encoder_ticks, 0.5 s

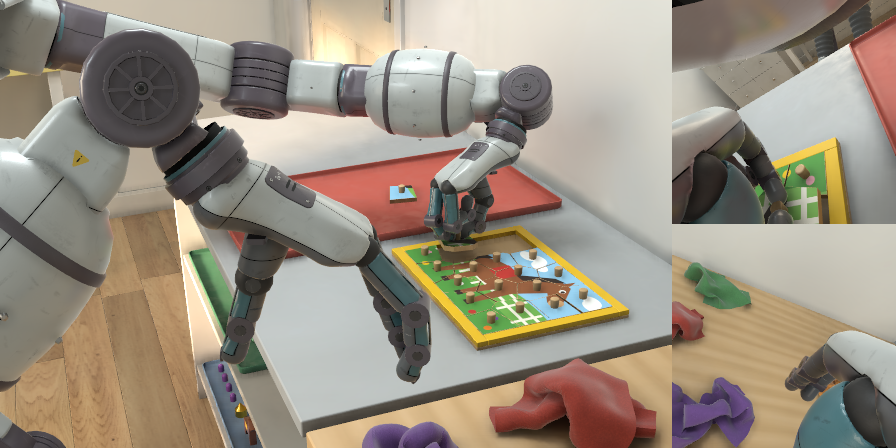R joints 63 54 -8 118 53 -98 27, 682 -398 263, 0 0 -100, 100 0 0, 119, tips 21 -14 152, 30 130 154, 6 130 155. L joints 92 32 -54 49 101 -111 -119, 796 295 33, -4 -16 -99, 70 70 -14, 0, tips 24 -44 132, 27 -71 135, 9 -55 78. Torso joints 410. Base. Camera 787 -1025 654, -13 90 -41, 99 12 -4
2763,2659,1962,3396,2649,935,2357,119,21,-14,152,30,130,154,6,130,155,3095,2412,1438,2608,3192,786,696,0,24,-44,132,27,-71,135,9,-55,78,410,0,0,2048

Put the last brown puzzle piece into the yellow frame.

2763,2659,1962,3396,2649,935,2357,119,21,-14,152,30,130,154,6,130,155,3097,2406,1435,2597,3188,781,688,0,25,-51,129,28,-63,131,9,-55,78,410,0,0,2048
